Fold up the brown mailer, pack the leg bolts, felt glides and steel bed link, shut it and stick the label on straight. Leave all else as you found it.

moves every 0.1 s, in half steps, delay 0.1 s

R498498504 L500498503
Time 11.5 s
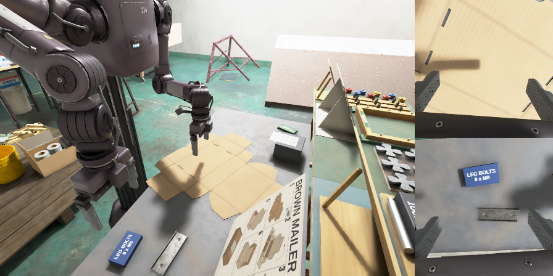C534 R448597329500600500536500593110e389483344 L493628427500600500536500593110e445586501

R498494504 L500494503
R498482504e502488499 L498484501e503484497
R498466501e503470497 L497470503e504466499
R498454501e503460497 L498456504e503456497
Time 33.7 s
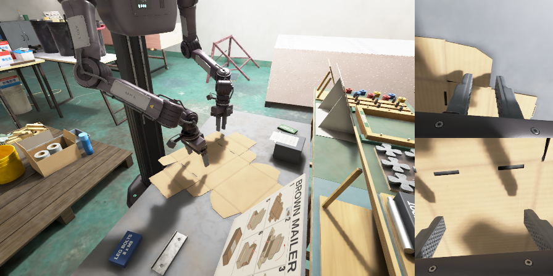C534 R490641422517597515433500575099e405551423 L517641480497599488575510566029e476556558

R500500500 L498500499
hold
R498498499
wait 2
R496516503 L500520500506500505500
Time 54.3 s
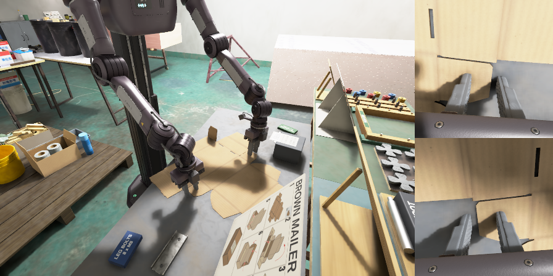C534 R485648384508600506575490566031e419548427 L551648441494600493575509566032e509543504

R512504517 L478506491
R509502513
L481504493
hold
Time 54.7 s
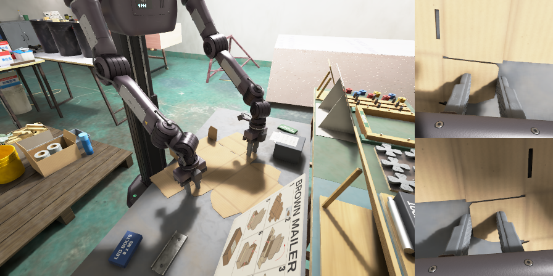C534 R486648385507600506575491565031e420548427 L550648440494600494575508566032e508544503

hold
R505494512504498495500 L483496494495500506500
R505484512506498492500 L483486494494502508500
R510472512508500488500 L483474494490502511500
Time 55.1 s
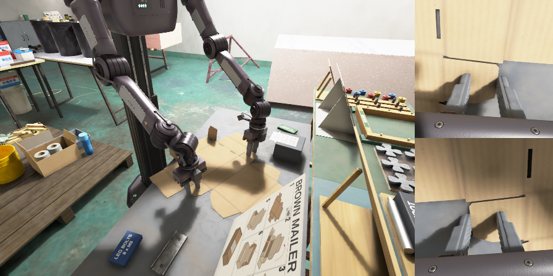C534 R486647385509599508575488565031e419549428 L550647440492599493575511565032e507545505

R510464516512500484500 L481464493486500515500
R514462520511498478500 L477462489480500514500
R520462523506498478500 L474462485480502510500
R524464528500498482500 L469466482484502501500
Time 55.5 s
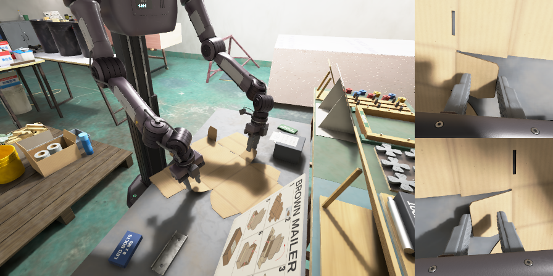C534 R488639386519597512573478565031e414552431 L548640439486597483574522564032e504549510

R528470529493498488500 L464470478487502494500
R532476534486500493500 L461478474493500488500
R536484536483502498493 L459486471496498485492
R536492536482502500500 L459494471497498483500
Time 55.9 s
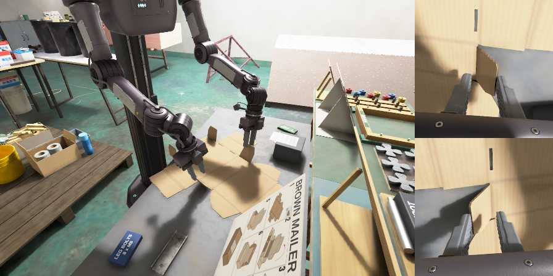C534 R493632391523597501572483567030e410555437 L542632434497597478576517563031e496554516

R532502534485502499487 L460504473496500485487
R532510531493500496500 L461512474496500494500
R530520530500500496486 L463522475496500503494
R526530528503500495500 L468530480497500505500
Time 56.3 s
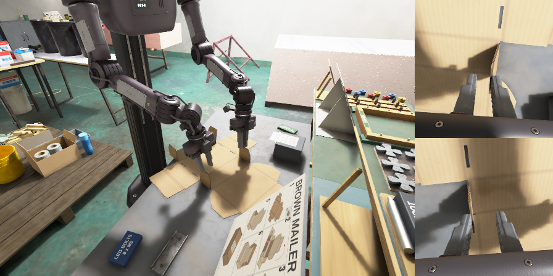C534 R501630398524597493573487567029e410555438 L535631427504597475577513563016e493555517

R522540524504498495500 L472538484497500505503
R514550518505498498500 L478546489497500505500
R513548515504500497500 L482536482496502505505
R514528513503500495505 L483528489
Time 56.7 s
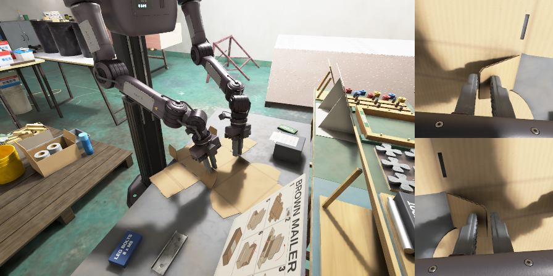C534 R506639402526596496572483567016e414555439 L531640423500596473577517562021e492554514

R503528513502498496506 L485528499497500501500
R498528508 L489528504
R496528505 L496526505
R496520500 L502520505
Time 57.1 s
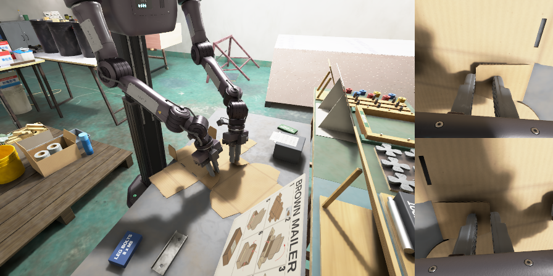C534 R506646404528596497571481568022e417553438 L528645423500596472577519562021e493553511

R498502499500500500497 L504506502500500500497
R498480499 L503482504
R495452496499502502493 L506454505503500499494
R484438488496502503500 L515440514504500497500
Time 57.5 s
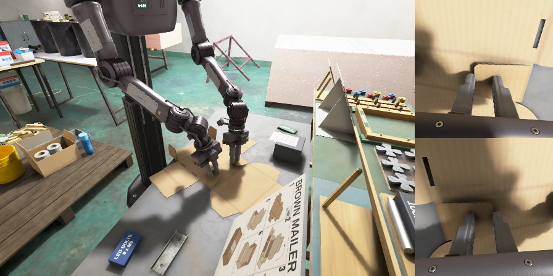C534 R506641403527596497571482568021e415554439 L529641423500596473577518562021e492554513

R469444481496502505500 L523444527503498495500
R460460472495500506508 L532460536504498493509
R458472468493502505525 L536474536504500493512
R447470467486504502500 L531472528500504487500
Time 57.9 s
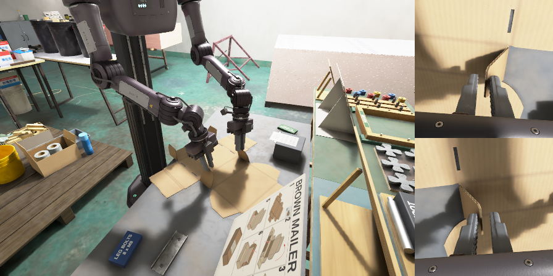C534 R498632397524597492573488567015e407556439 L536632430504597475577513563015e492556520

R435464473479502497540 L515464523495514478526
R420480485488500501540 L488468516495538478500
R408506497502500505540 L467480513499560479529
R406532505511500510530 L462492508503564484500
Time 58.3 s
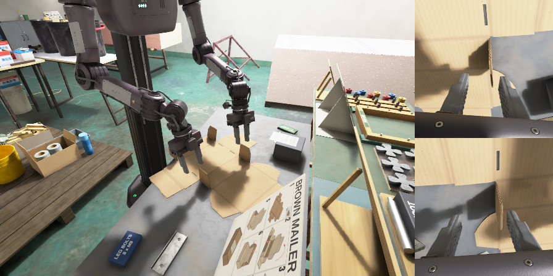C534 R482628393523596485574493567071e391558442 L535626433512595470592500539052e494557531

R407550512515500514529 L465498507504562487512
R410556516518502518500 L466496506503560488500
R418552518516502517500 L465496507505560489514
R448530515511500510500 L461496507506564487500
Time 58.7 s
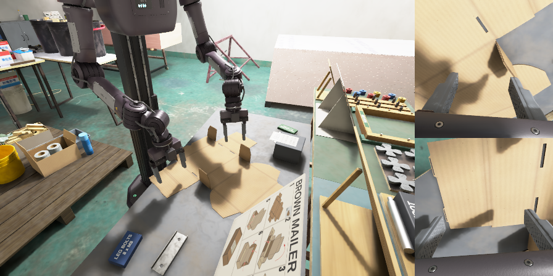C534 R462639396511599497575494566100e387558447 L527625434507595469599490493078e499556534

R481510506 L455498509506568487513
L454502508505568489500
R502498501499500502500 L454506507506564492507
L458514504507554495500
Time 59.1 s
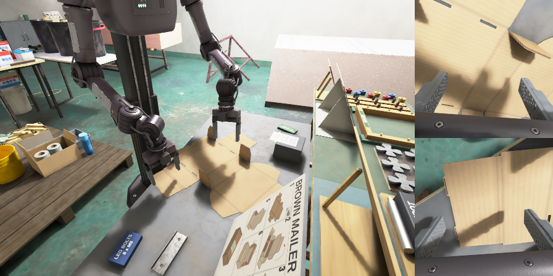C534 R460641396509600499575494566100e387558447 L517626436500596471581483444097e504554534

L460520500507542499503
L462526497507528504500
R497498501 L461534494507516508500
L453554488511508514500
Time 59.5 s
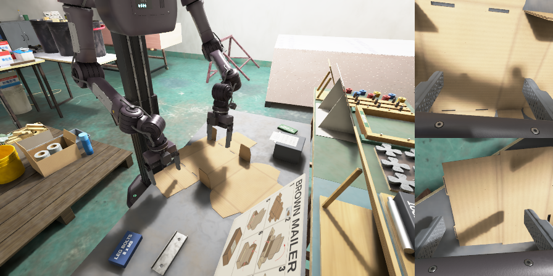C534 R460641396509600499575494566100e387558447 L509632435492597478566488426100e504553528

L448568483515504519500
L465544490511500514500
L487512498
hold
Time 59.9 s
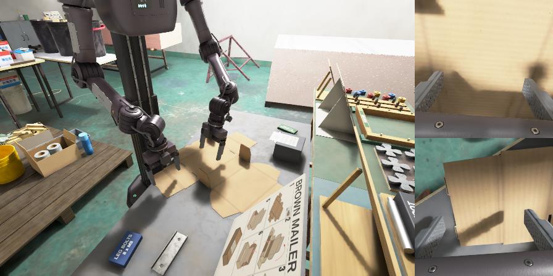C534 R460641396509600499575494566100e387558447 L501642432482597485566500425100e502552517

hold
hold
hold
L500500500
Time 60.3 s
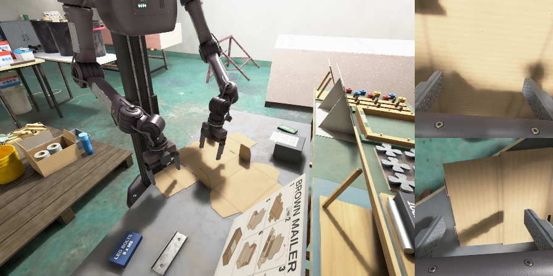C534 R460641396509600499575494566100e387558447 L501642433483597485566500425100e502552518

hold
hold
hold
R496520503506500505500 L495516506
R492540503511500510500 L489532508
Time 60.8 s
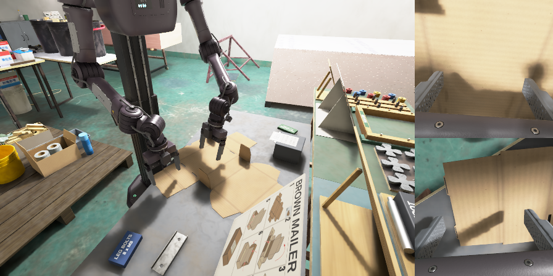C534 R460641396509600499575494566100e389558446 L501642432483597485566500425100e501552517

R495538502 L492530507
R498526504 L497522505
R498512504500500500500 L499518506
L496520507
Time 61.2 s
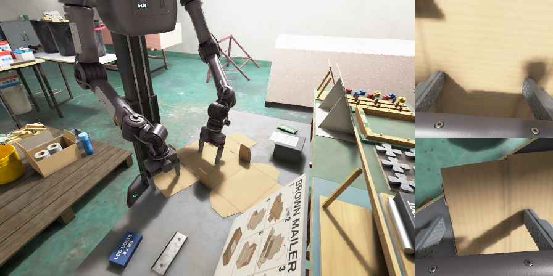C534 R459648396505600503575494566100e392558443 L500648433483597485566500425100e501552516

R505504509 L496522507
R511504514
R514502516503500499500
R514502516
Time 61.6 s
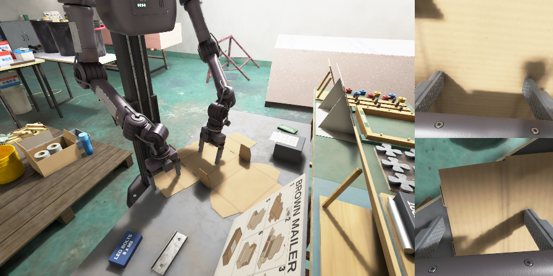C534 R460648397504600503575495566100e393558443 L500648433483597485566500425100e501552515

R511500510
R509498509
hold
hold
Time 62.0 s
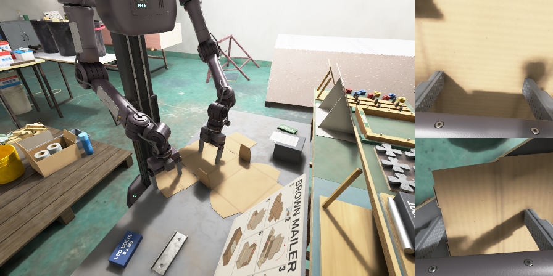C534 R461648398504600503575495566101e393558443 L500648433483597485566500425100e501552516

R509494509496500503500
R509492509491500509500
R508488511489500513500
R512484512488500510500
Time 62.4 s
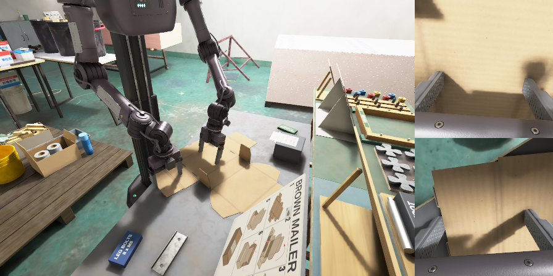C534 R461647398498600498575503566101e392558442 L500648433483597485566500425100e501552516

R514476516495498491500
R516468517504498469500
R517462520508496457500
R519462520509494455500
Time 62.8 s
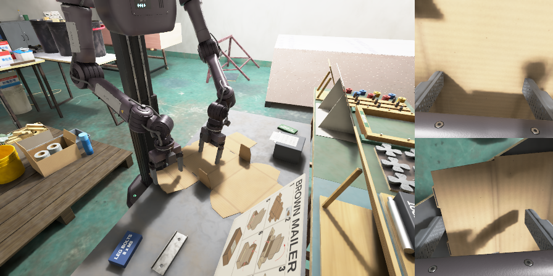C534 R462640399513599495574494567101e385558448 L500648433483597485566500425100e501552515

R522462524510494461500e483504548
R525464526510496467493
R529472528
R532482529504498493488
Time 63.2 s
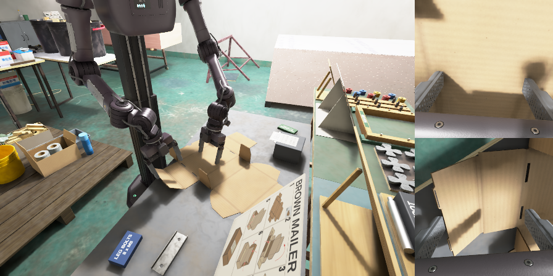C534 R465632402532595499570477568101e382558455 L500648433483597485566500425100e501552515

R534490530504498500500
R536494531505500503484
R538504532507500504500 L496522507500500500500
R534512530507500504500
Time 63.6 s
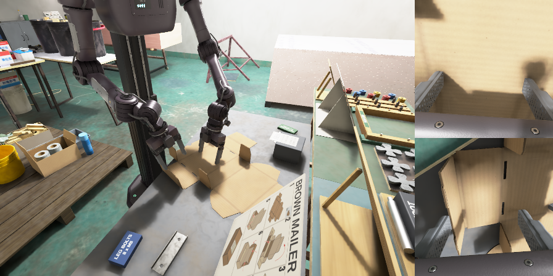C534 R470629407529596500570479568084e386559456 L500648433483597485566500425100e501552515

R531518528505500503500
R528526525
R522532520
R515534514
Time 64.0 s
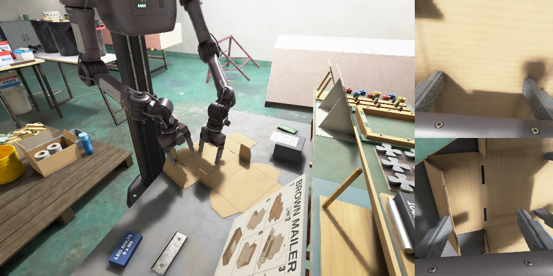C534 R477632413526597502571479567084e389559454 L500648433483597485566500425100e501552515

R517528515
R514528513
R511530510
R505526504
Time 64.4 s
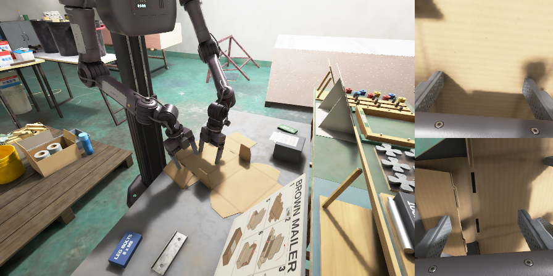C534 R480639416527596503571478567084e391559452 L500648433483597485566500425100e501552515

R486498488
R464470469
R439478448493500492500
R426500437485500486500
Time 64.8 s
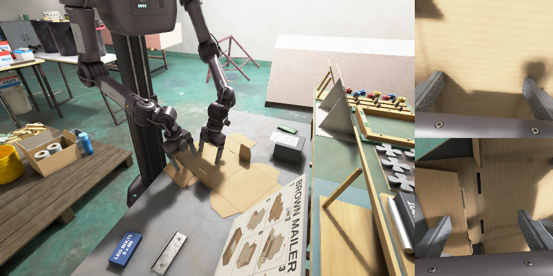C534 R475637411528596502571478567084e385559453 L500648433483597485566500425100e501552515

R449506459487500489500
R483502485
hold
hold
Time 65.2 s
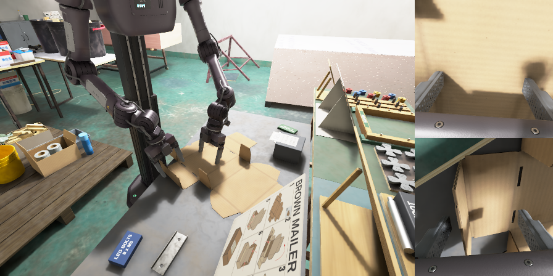C534 R466638404534594495569478569084e379558453 L500648433483597485566500425100e501552515

hold
hold
R507522504504500502500
R513540506506498505500
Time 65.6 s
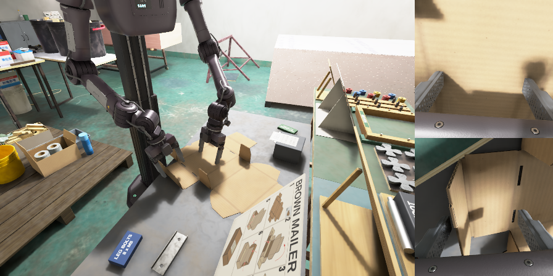C534 R467639404534594495569478569084e380558452 L500648433483597485566500425100e501552515

R513534506505500504500
R508520506503500504500
R508510511
R514502513502500501500
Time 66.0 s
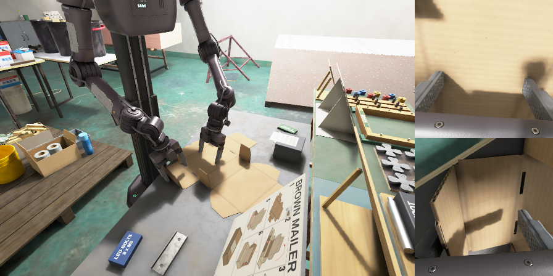C534 R469645405531595499570478568084e384558450 L500648433483597485566500425100e501552516

R517500515
R516498512
R511490510499500497500
R509482509497498496500
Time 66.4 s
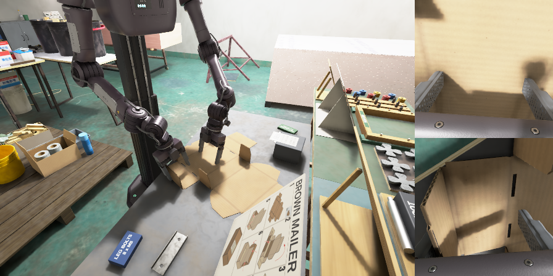C534 R471645407530595499571479568085e385559451 L500648433483597485566500425100e501552516

R510474512495498493500
R514468513494500490500
R516466517494500490500
R520466519494498490500
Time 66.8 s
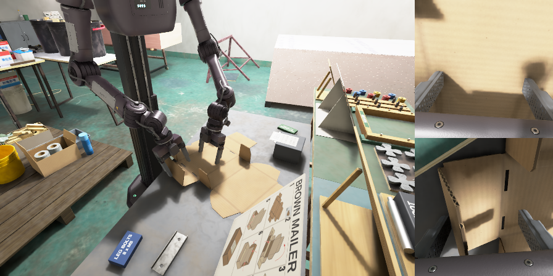C534 R472639408534594494570479569085e380558453 L500648433483597485566500425100e501552515

R524468523496496489500
R529472528498496486500
R532478531501496480500
R536484536503494479500
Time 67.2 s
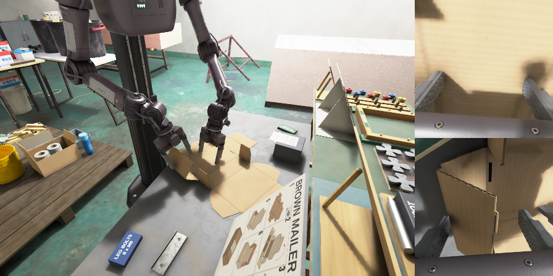C534 R475632412540591490567478570085e376557456 L500648433483597485566500425100e501552515

R539490539503492479500
R536498536504492482500 L496522507
R508498506503498495500
R482506482503502508500
